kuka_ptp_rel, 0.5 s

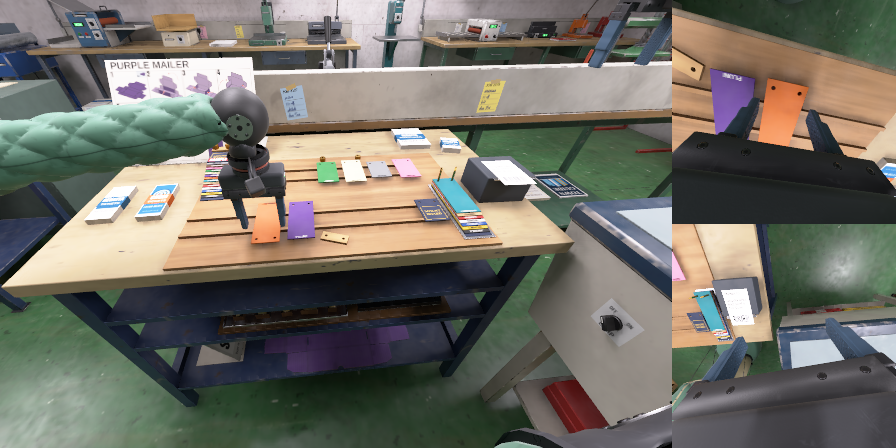R joints 0 113 14 91 113 -102 7, 599 -718 308, 0 0 -100, 0 -100 0, 110. L joints 94 35 -85 124 97 -94 -99, 586 22 50, 0 0 -100, 13 99 0, 66. Torso joints 473. Camera 142 -24 401, 74 -18 -65, -24 -97 0

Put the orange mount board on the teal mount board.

L: PTP_REL {A1 -1.43, A2 0.08, A3 -0.90, A4 0.44, A5 -1.91, A6 0.81, A7 0.18}
